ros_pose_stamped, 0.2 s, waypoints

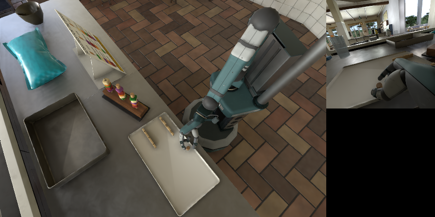R 430 334 33, 12 78 -62, 99 -15 0, 16, tips 15 25 125, 15 68 125, 6 43 74. Camera 583 477 810, -9 -43 -90, -97 23 -1
pose: {position: {x: 0.4299, y: 0.3336, z: 0.0334}, orientation: {x: -0.680, y: -0.588, z: -0.332, w: 0.285}}
gripper: {position: 0.0156}
thumb: {thumb_x: 0.0153, thumb_y: 0.0251, thumb_z: 0.1246}
index: {index_x: 0.0153, index_y: 0.0683, index_z: 0.1253}
middle: {middle_x: 0.0063, middle_y: 0.0431, middle_z: 0.0738}

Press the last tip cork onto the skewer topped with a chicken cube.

pose: {position: {x: 0.4310, y: 0.3327, z: 0.0263}, orientation: {x: -0.682, y: -0.586, z: -0.333, w: 0.284}}
gripper: {position: 0.0153}
thumb: {thumb_x: 0.0152, thumb_y: 0.0249, thumb_z: 0.1245}
index: {index_x: 0.0152, index_y: 0.0679, index_z: 0.1252}
middle: {middle_x: 0.0063, middle_y: 0.0431, middle_z: 0.0739}
